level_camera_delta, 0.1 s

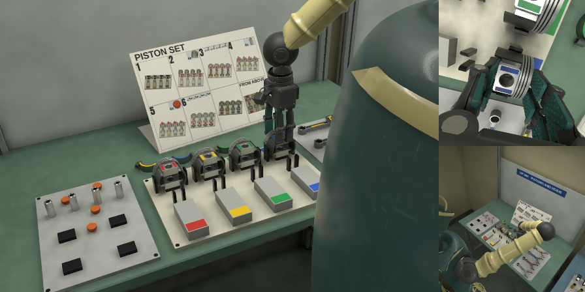R 130 597 1028, 0 100 0, -38 0 92, 45. Base. Camera 675, -3 52 85, 100 5 0

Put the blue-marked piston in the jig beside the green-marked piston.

R500500500500500499511 B500500500
